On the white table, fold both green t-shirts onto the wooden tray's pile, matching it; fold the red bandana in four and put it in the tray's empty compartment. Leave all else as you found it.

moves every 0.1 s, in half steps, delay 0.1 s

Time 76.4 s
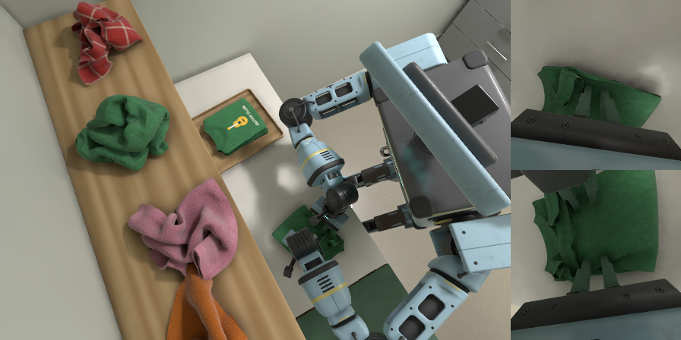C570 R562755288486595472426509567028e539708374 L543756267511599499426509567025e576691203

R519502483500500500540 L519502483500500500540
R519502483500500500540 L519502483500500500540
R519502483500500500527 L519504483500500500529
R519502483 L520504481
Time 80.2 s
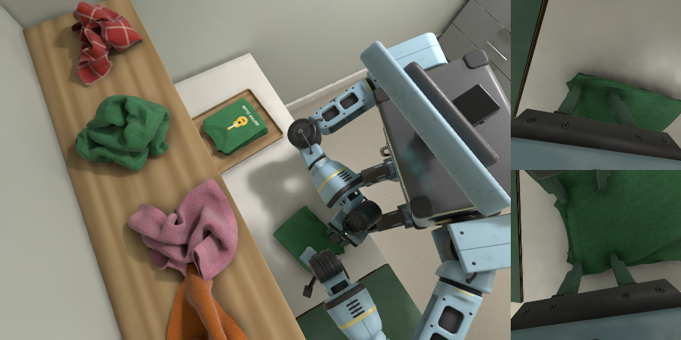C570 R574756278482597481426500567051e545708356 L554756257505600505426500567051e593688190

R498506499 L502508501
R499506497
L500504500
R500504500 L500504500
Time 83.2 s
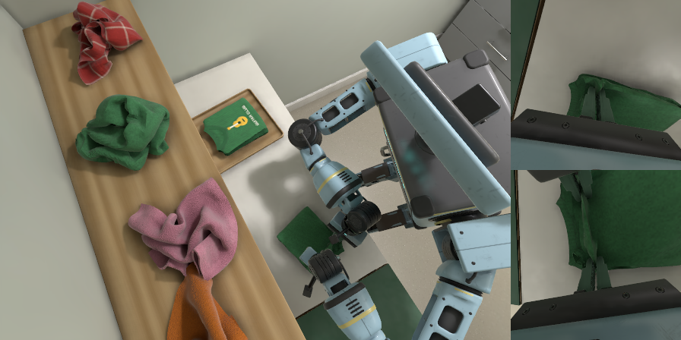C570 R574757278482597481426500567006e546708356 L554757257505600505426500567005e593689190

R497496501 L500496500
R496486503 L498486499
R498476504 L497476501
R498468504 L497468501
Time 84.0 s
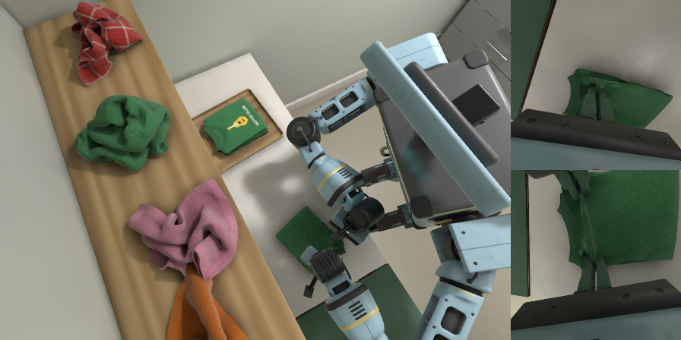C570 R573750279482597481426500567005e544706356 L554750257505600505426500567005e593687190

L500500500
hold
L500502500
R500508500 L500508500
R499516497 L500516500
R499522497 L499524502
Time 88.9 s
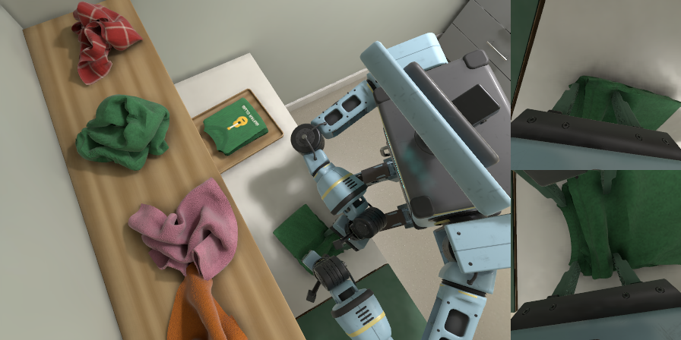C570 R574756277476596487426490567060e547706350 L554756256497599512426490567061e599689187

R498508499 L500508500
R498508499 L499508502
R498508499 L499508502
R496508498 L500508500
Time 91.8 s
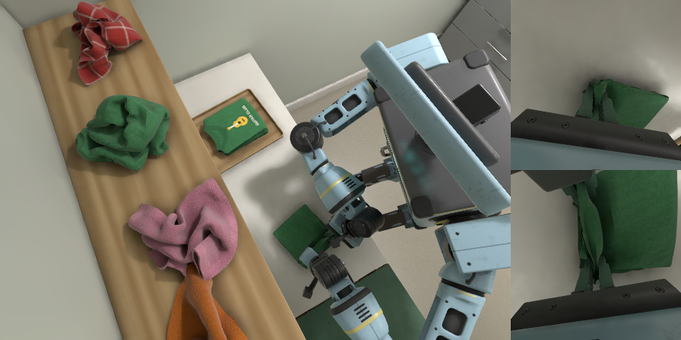C570 R569757280469595492427482566011e546704351 L550758260490598517427481566012e599691188

hold
R490490506499502497500 L493490506499500497500
R482472514 L483472512500500496496
R475452521499500497500 L475452519498500495500
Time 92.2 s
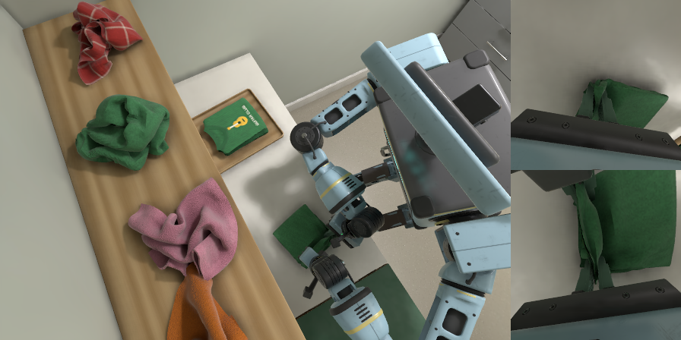C570 R568757281469595492427482566010e546704351 L549757260490598517427481566010e598691189

R473438525498500495500 L474438523497500496500
R471430528e464448534 L474432527497500496500
R469432532497500496500e463434536 L475432530498500495500
R472434536498498495500e463424540 L478434532498498495500
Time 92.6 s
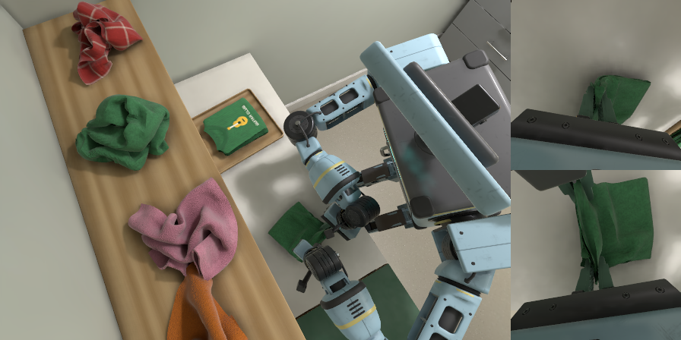C570 R563744286472595491427485566010e540697358 L544745265493599516427484566010e590688192

R474438536498496495500e470436545 L481438535498496495500
R475438539498494495500e477454549 L485438537498494495500
R474438541498492495500 L485438537498492495500
R472440545500492496500 L484440539498490495500
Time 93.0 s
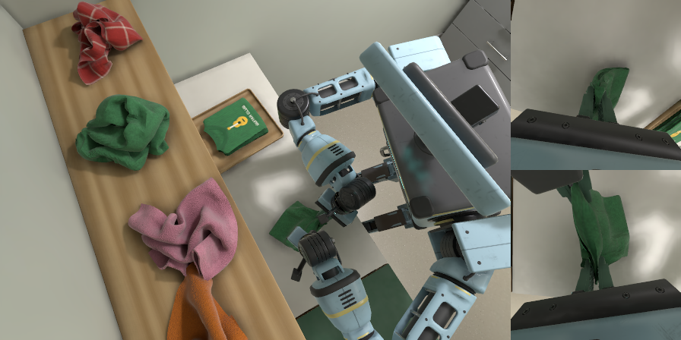C570 R557731294475596488425488565010e533684367 L540731272497599514424488564010e579683198

R472442545500490496500 L484442539499490493500e457466535
R473446547501488494500 L486446540501488494500
R473448549501486494500 L485448542501486494500
R473452553501484494500 L483452545501484494500
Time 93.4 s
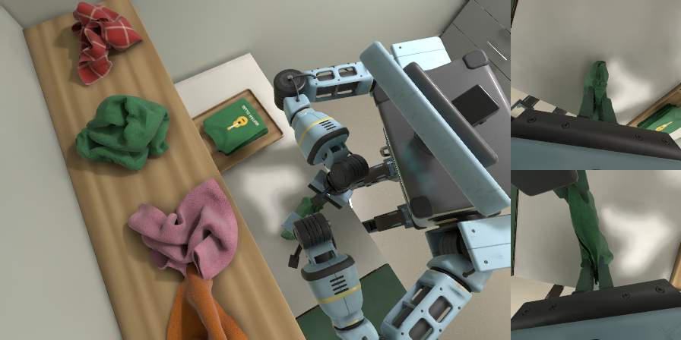C570 R551718303480597486420492559010e530678380 L536718281500599513419492558010e570677205

R472456555502482492500 L482456547501484494500
R471464562502480492500 L481464551502482492500
R473472567503478493500 L483470554502478490492
R478478571504478491500 L492476560504476491500
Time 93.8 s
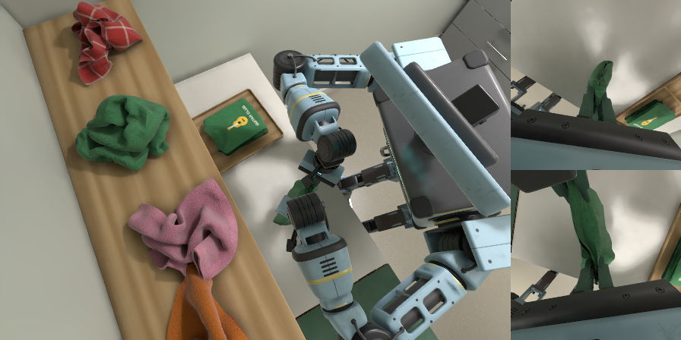C570 R545708315487598485412496548010e530674395 L533709291503599514412496548010e562672215

R481482573504478491500 L498480565504478491500
R487484575506478492500e519476582 L505482569504478491500
R490486577506478492500e523470582 L511484571506476492500
R492486578506478492500 L517486572506476492500
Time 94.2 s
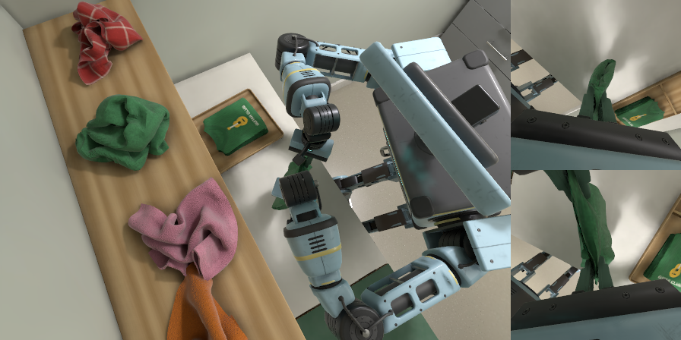C570 R541704331496599486406500533009e533673412 L532704304507598517405501533009e556670226

R493490581506476492500 L519490573506476492500
R493492581508474493500e531496565 L517492577508476493500
R492494578508476493500e535478563 L516494574508476493500
R493496561507480494500e529482551 L512494559505480494500
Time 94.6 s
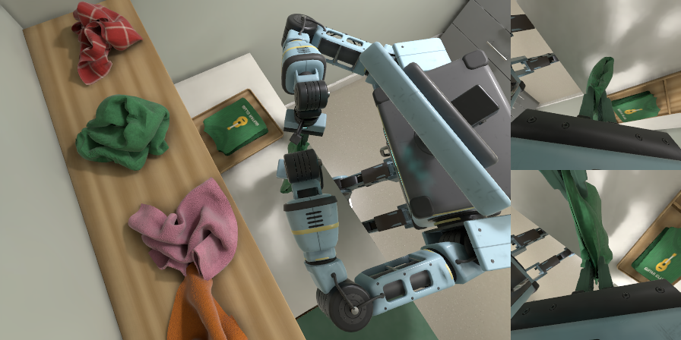C570 R540702348504599490401505516009e540671427 L535702320509597523401506516009e552668236

R494498546504484495500e520494532 L510496544504484495500e493488530
R494498537504486497500 L509498537504488497500e497466521
R495498535504488497500 L509500537504488497500e507408514
R494498546505484498500 L511498547504484497500e523352526
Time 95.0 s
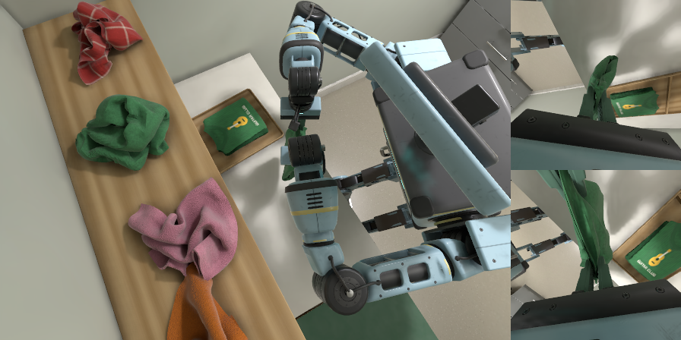C570 R538701359508600494400508504009e545668436 L538701331509596527400509504009e550665243

R492498558506478496500e530486536 L512496559506478496500e537338548
R490500568508476497500e534486540 L512500568507474494500e546358572
R488498572508474497500e537484539 L512496572509472495500e551378588
R491500566508476497500e536486537 L512498570508474497500e548410587
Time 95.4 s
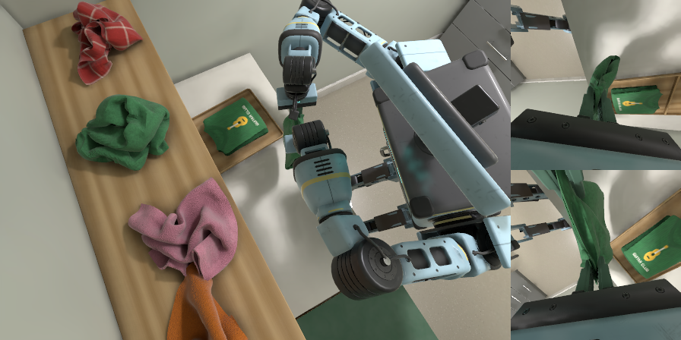C570 R537701371511599500401511490009e551667443 L540701344508594532401512490009e557635253

R493500552506482496500e527490526 L508500553505480498500e537444568
R495500533504488497500 L506500534504488497500e523470544
R498500514503494499500 L502498514503494499500
L501500503
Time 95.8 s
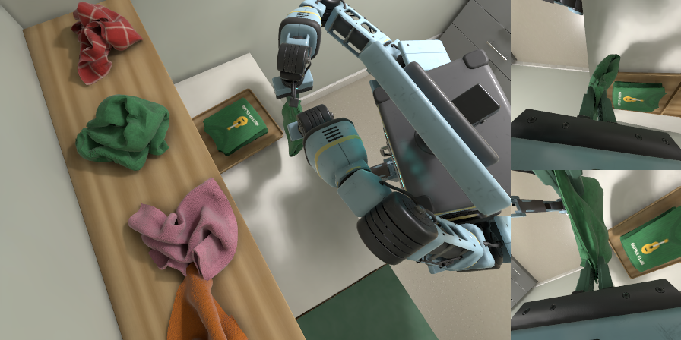C570 R536701383513599505404514477009e557665449 L542701355504593537404514476009e565621268

hold
hold
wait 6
R500500500500498500500
hold
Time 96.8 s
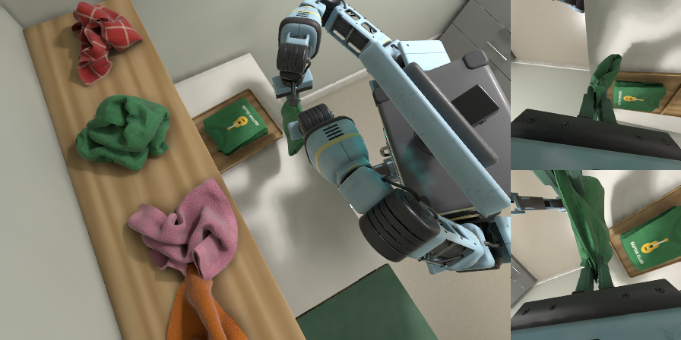C570 R535700383513599506404514476009e557665449 L542701356504593537404514476009e565621269

hold
hold
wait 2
Re503486504
Re509470504 Le500500500
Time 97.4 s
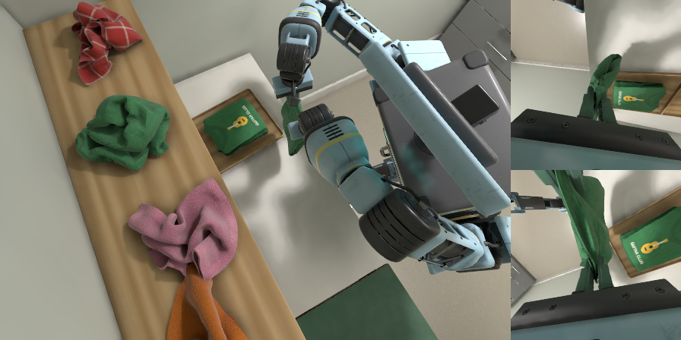C570 R535701383513599506404514476009e557665449 L542701356504593537404514476009e565621269

Re512460503
Re514458504
Re513460501
Re510464498
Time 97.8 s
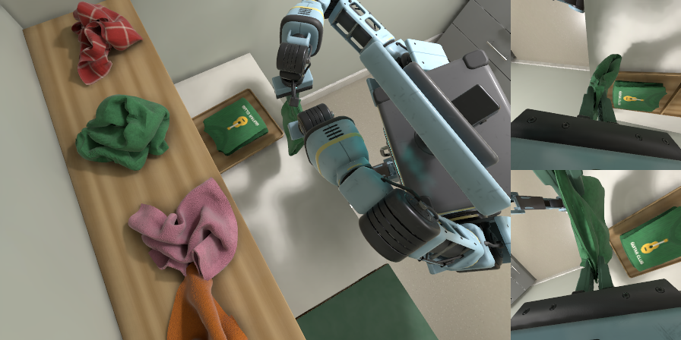C570 R535701383513599506404514476009e559657450 L542701356504593537404514476009e565620269

Re512462499
R498500499e512458497
Re513458495
Re513460495
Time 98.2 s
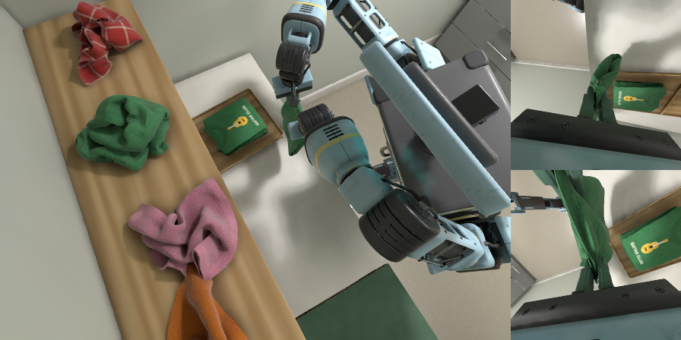C570 R535701383513599506404514476009e562649449 L542701356504593537404514476009e565621269

R501498498e512458493
Re512456488
R500500500e515454487
Re515456487
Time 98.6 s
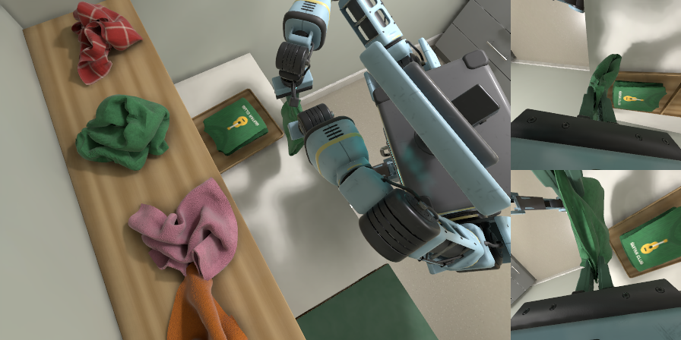C570 R535700383513599506404514476009e564640448 L542701356504593537404514476009e565620269

Re511468490
hold
hold
hold
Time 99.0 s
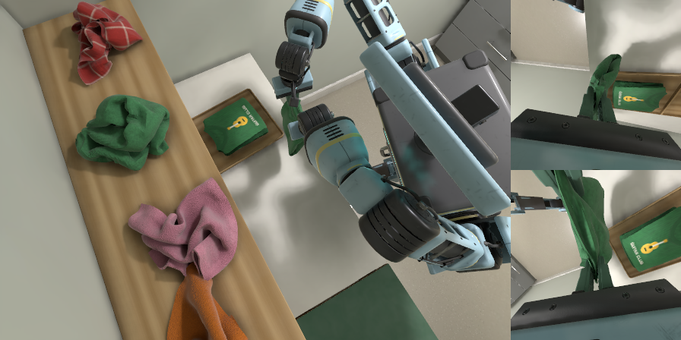C570 R535700383513599506404514476009e567633445 L542701356504593537404514476009e565621269

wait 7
B500497502
B500492506
B500487510
B500482513
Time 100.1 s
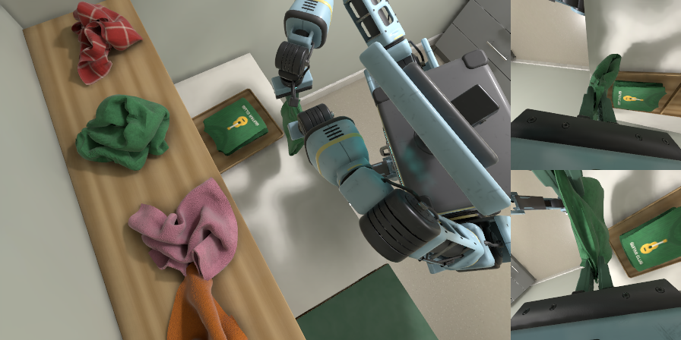C570 R535700383513599506404514475009e566633446 L542700356504593538404514475009e565621269

B500478516
B500474519
B500471522
B500468524
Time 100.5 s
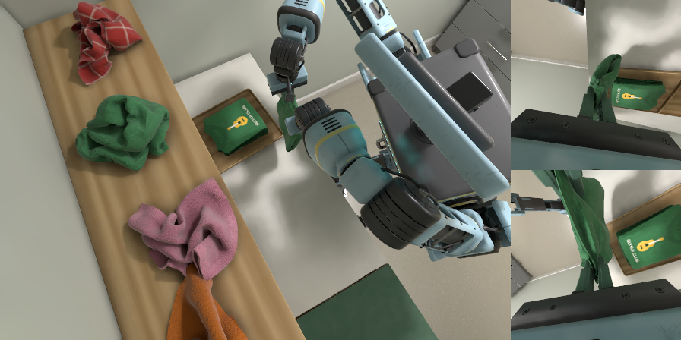C570 R531700387513599507405514471009e559633452 L540701361502593538405514471009e567621275

B500465525
B500463526
B500463527
B500463528
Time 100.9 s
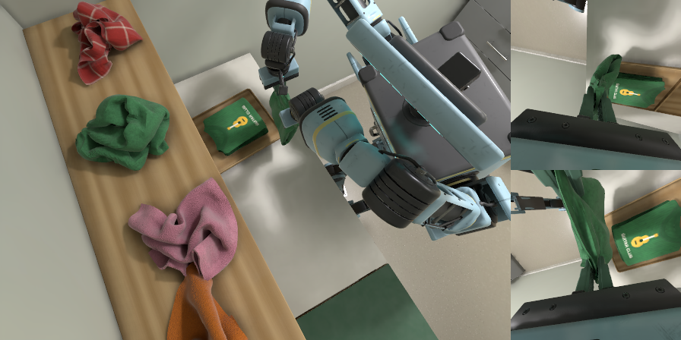C570 R524700394512599508408514464009e548633460 L535701368499593538408514464009e568621284

B500463528
B500463527
B500465526
B500467524
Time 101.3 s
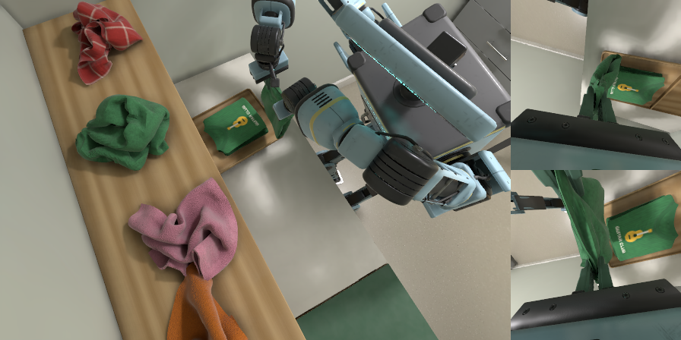C570 R517700400511599509411514456009e534633468 L530701375496593537411514456009e570621294

B500470522
B500473520
B500478517
B500482514
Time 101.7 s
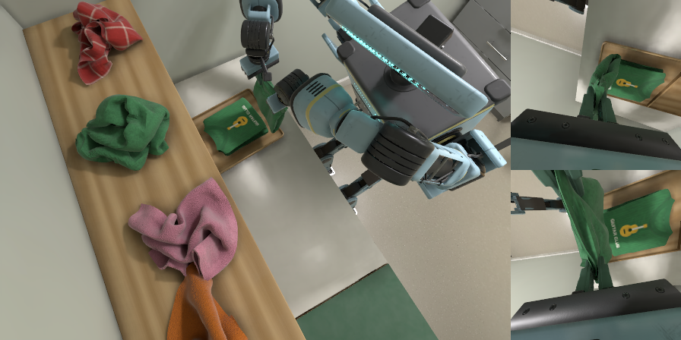C570 R511700404511599509414514451009e523633473 L525701380494593537414514451009e570621303

B500486510
B500491507
B500496503
hold
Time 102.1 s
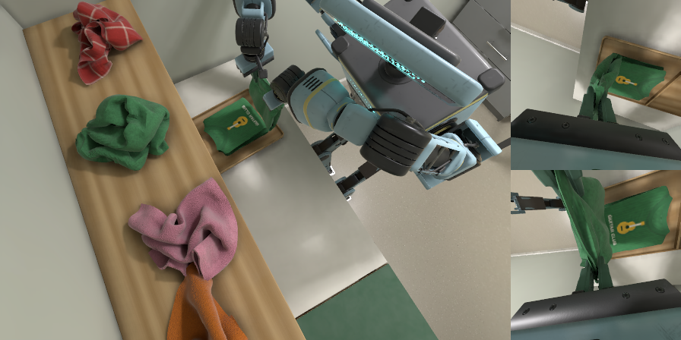C570 R507700407511599509416514448009e518633476 L522701383492593537416514447009e570621307

L502498496500498500500
hold
hold
hold
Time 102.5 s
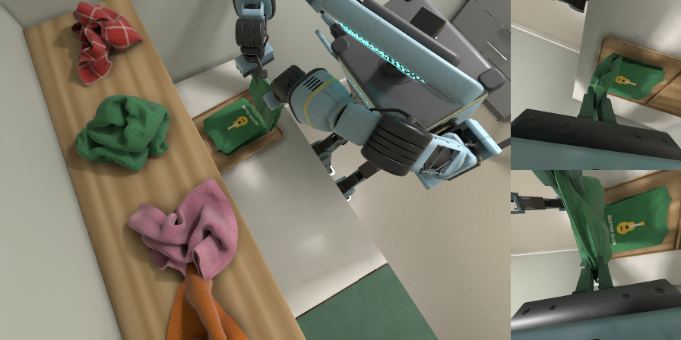C570 R507700406510599510416514447009e517633476 L522700382492593537416514447009e570620307

hold
hold
R495510511504498500500e494514504 L494510513504498500500
R488520525508496497500e487534509 L488520525508496497500
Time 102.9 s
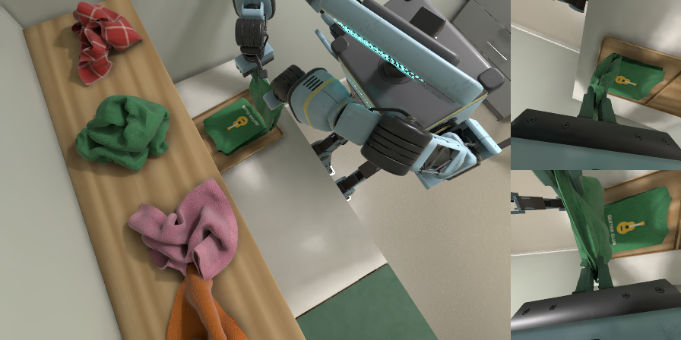C570 R507700407510599510416514447009e517633476 L522701383492593537416514447009e570620307

R479532535513492495500e482542509 L481530535513492495500
R475538539518490495500e479548503 L473536538518490495500
R472542536520490494500e475546493 L471542533520490494500
R470542526522490495500e471542482 L468542525523490493500e470552497
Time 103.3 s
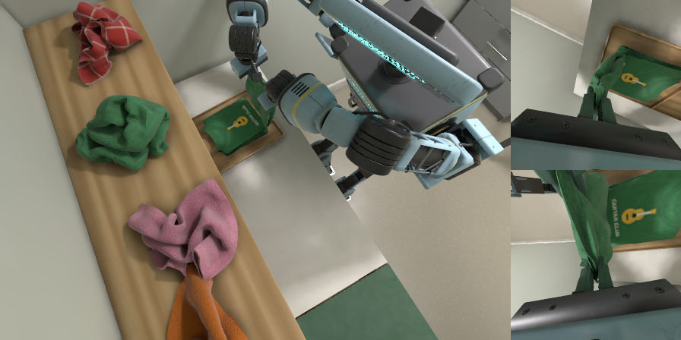C570 R503708414513597521420523445009e514642477 L517708390493589546420523445009e565627309

R466542506523490493500 L465540508523490493500e477548487
R463540489521492492496 L461536488520492494500
R461532475517496492500 L458530471518494495500
R460528468511498494500 L456526466514496493500
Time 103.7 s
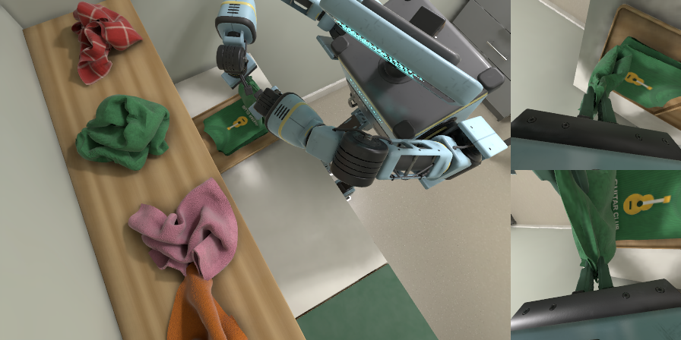C570 R495716415517592536425536445009e507648469 L510716391495581559424535445009e559639307

R458528467509498495500 L456526466510498494500
R459530470504498495500 L459528470505500494500
R460534472503500495500 L459532470503500495500
R460536472 L461536471500500496500
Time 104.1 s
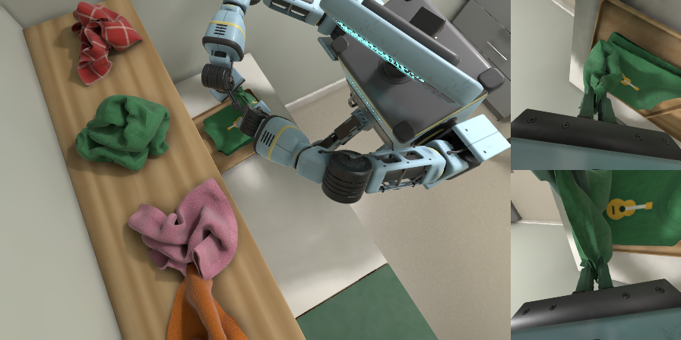C570 R486722408521589541427542447009e501650455 L501722384498577564426542447009e556652301

R461538471500502496500 L461538471500500496500
R463540471497502496500 L463538471498500495500
R464542474497500496500 L463540471497502496500
R464542474496500498500 L464542474496502498500
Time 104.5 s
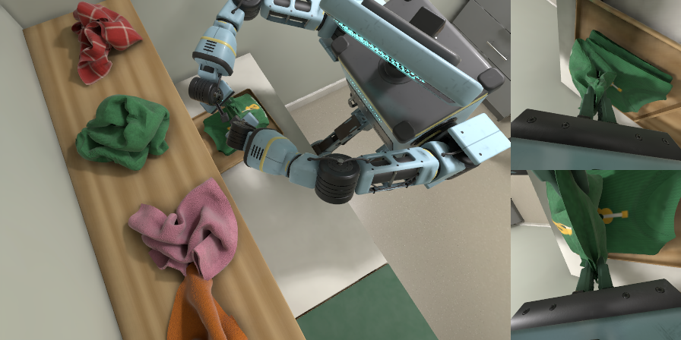C570 R478730402524588540427544447009e498656446 L493730378501578563427544447009e554662303

R464544474496502498500 L465546475
R466544478496502498500e495526458 L467546476496500498500
R475538482 L474536481
R484526488 L481524489498500499500
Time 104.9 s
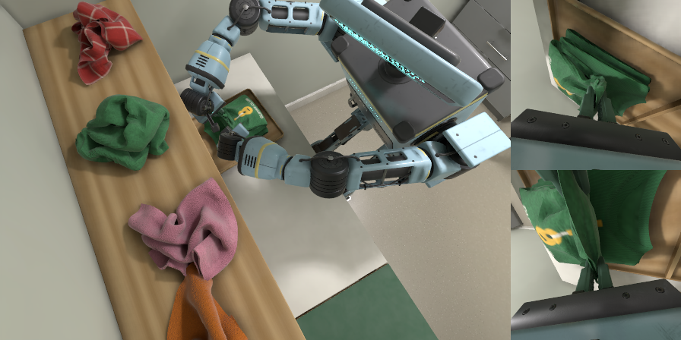C570 R470740397527589538427544448009e496663436 L485740373503579561427544447009e552673310

R492512494 L490512493
hold
R500500500
hold
R499500502498500499538 L500500500500500500538
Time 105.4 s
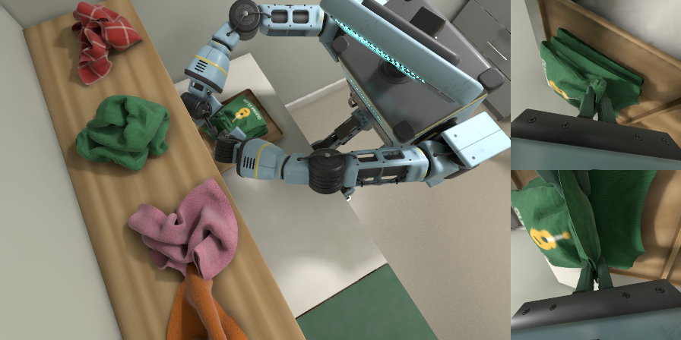C570 R469742395526589538427544447009e496665433 L484742372503579561427544447009e552677314

hold
R500500500
hold
hold
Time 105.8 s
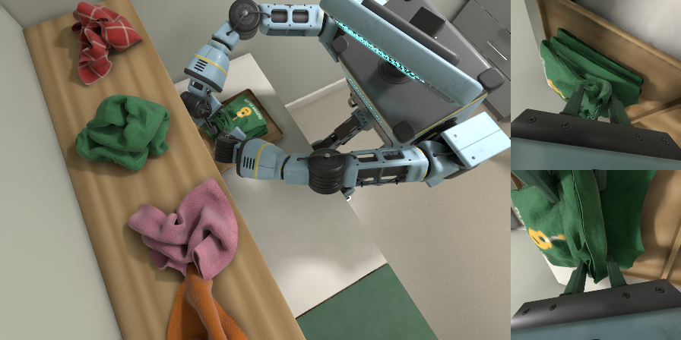C570 R469742396526589537427544447042e496665434 L484742372503579561427543447047e552677314

hold
hold
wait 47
R494492495499500502500 L494492495499500502500
R487480490498500504500 L487480490496500503500e500498500
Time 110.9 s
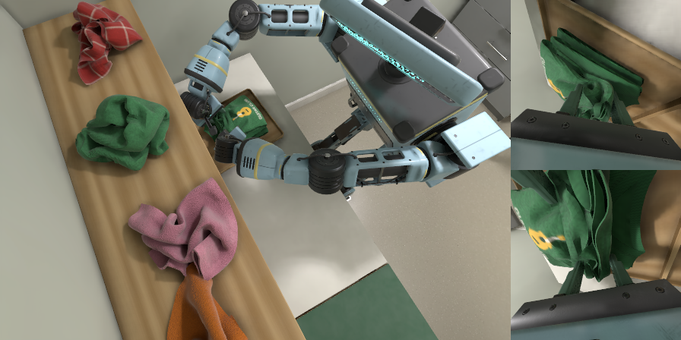C570 R469742396526589537427544447047e496665434 L484742372503579561427544447047e552677314

R485466489497500507500 L485468489495500506500e499488493
R487460490493502510500 L487462490494500508500e499476488
R492456494489502510500 L493456492490502511500
R500456500486502511500 L501456498486502511500
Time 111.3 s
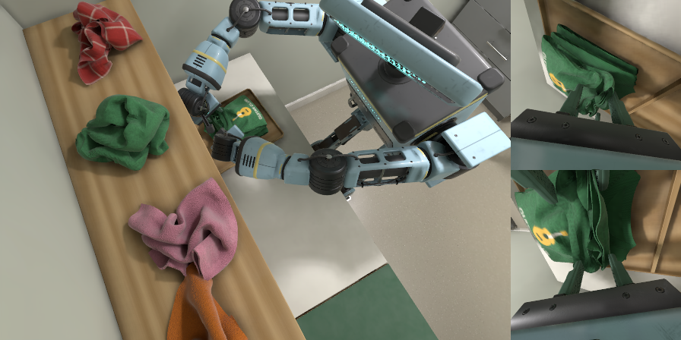C570 R466736393522591535425539446047e497661434 L481736369500581558425539446047e552674312

R506456505485502513500 L506456505483502512500
R514458509482502514500 L513458510482502514500
R518462513482502514500 L518462513482500514500
R522468515483500512500 L522468515486500511500
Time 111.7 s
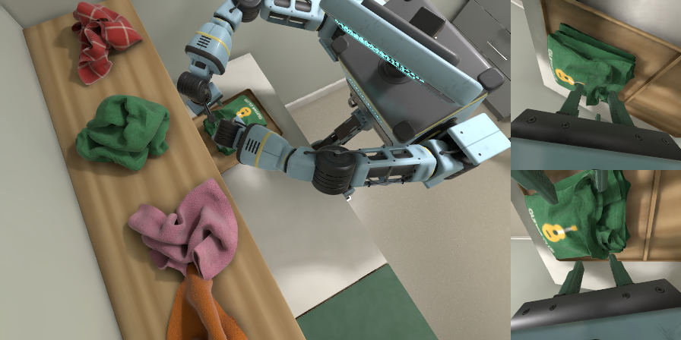C570 R467726394514596524421525444047e498655445 L482727370493587548421525443047e553662309

R518476513489500508500 L520476514489502508500
R513484510494500504500 L515486509493502506500e506476496
R506492505 L507494503
L502498501
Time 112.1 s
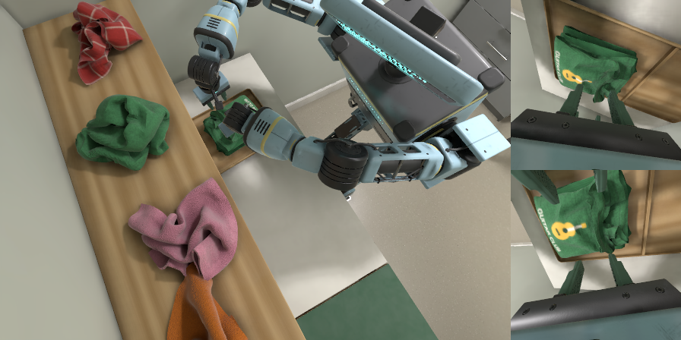C570 R471721397507599515420514442047e501652456 L486721373487590541420515442047e555652309

R500502500500500500500
hold
hold
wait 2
Le498510495
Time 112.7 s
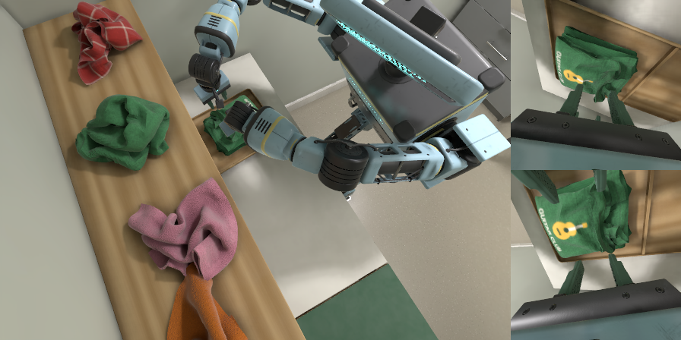C570 R471721397507599515420514442047e501652457 L486721373487590541420514442047e555652308

Le497522488
L498500499e495536482
Re500500500 Le495544482
L498498499e496542485
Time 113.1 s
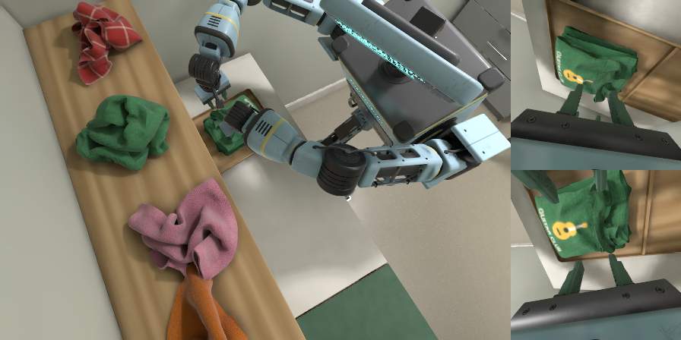C570 R471721397507599515420514442047e501652457 L486721373487590541420515442047e554656306

Le498546486
Le500552487
Le499550493
Le499548497
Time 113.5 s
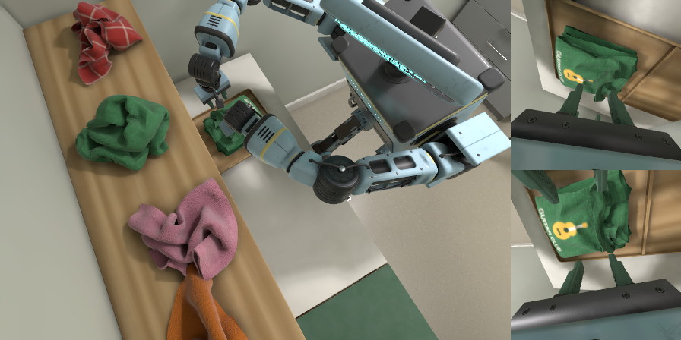C570 R471721397507599515420514442047e501652457 L486721373487590541420515442047e553666303

L500498500e500548500
Le501552503
R500500500500500500460 L500500500499500502460e501552507
R505506504499502502460 L505510504496500503460e503556512
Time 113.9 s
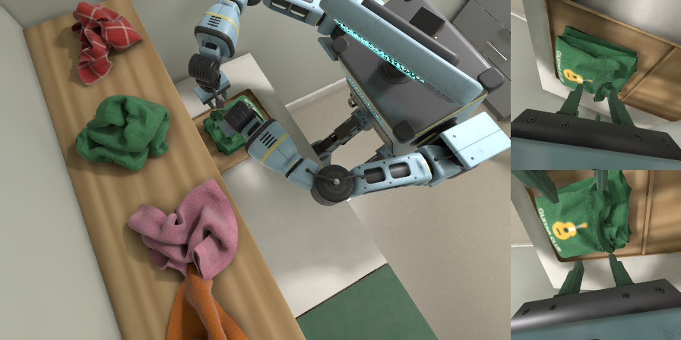C570 R471721397507599515420514442047e501652457 L486721373487590541420515442047e553677303

R509516509496502505462 L509518509496500505460e508568515
R514528513491500509500 L513528510491500509500e513592528
R516536514490500511500 L515536511490500513500e518596533
R516540512490500513500 L515540511490498513500e519580529
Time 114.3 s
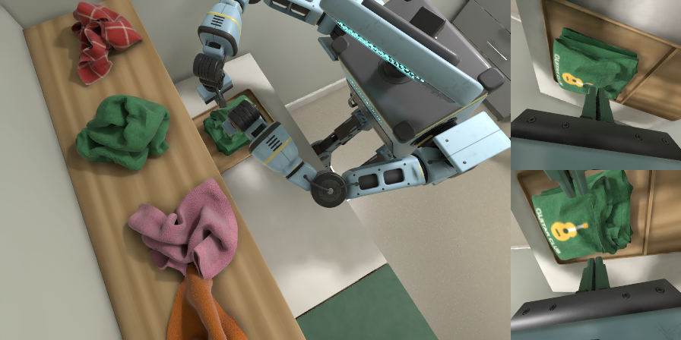C570 R473724398503599512419509442000e502653461 L488724374484591537419509442000e555692307

R515542509488500512500 L513542510490498513500e518560522
R512544508491500509500 L510544507490500511500e517548515
R508544506492500507500 L508546506491500509500e517538510
R507546503494500508500 L506546505492500507500e514532507
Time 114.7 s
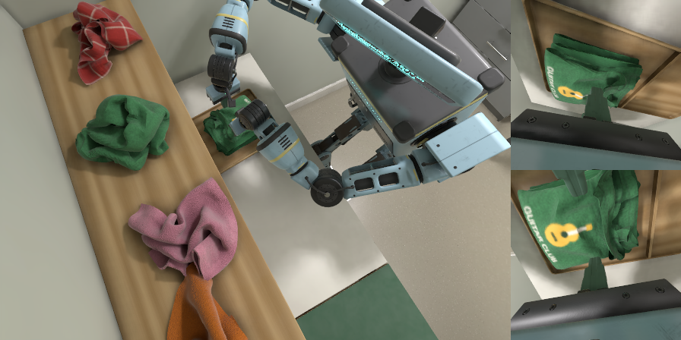C570 R476733401495600504419498442000e504657468 L491733377475592531419498441000e559706311

R505544503495500506500 L506546505495500506500e514528502
R505538504 L505540503
R502526501498500504500 L502528501499500502500
R500516500 L500516500499500502500
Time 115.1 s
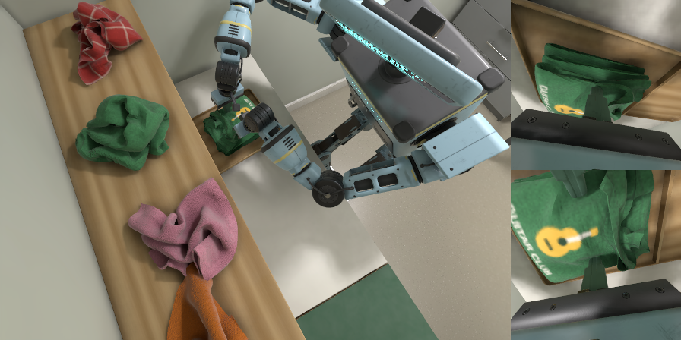C570 R477742402491600501419493442000e504661470 L492742378471592527419492442000e562712312

hold
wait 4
R500502500
L497502501
R500504500
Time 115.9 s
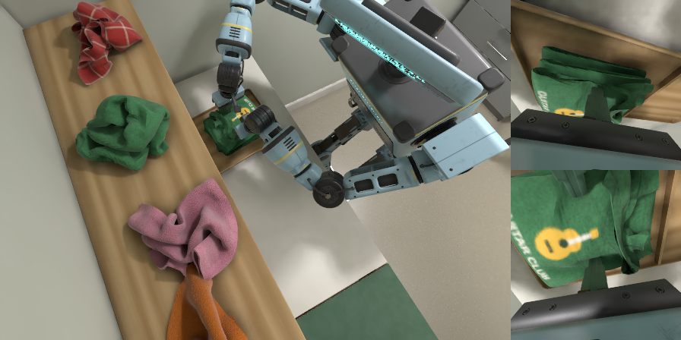C570 R477744402489599500419491442000e504661470 L492744378471592527419491442000e563713312

L500502500
L500502500
hold
L499504502
